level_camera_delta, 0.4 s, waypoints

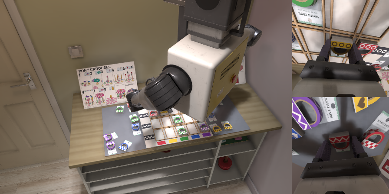R 433 1145 1176, 0 100 0, -6 0 100, 60. L 66 1138 1087, 0 100 1, -98 1 -18, 50. Base. Camera 1183, -3 68 73, 100 5 0

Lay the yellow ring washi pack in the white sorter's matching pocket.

R500508500500500500490 L500508500499500500510 B500500500
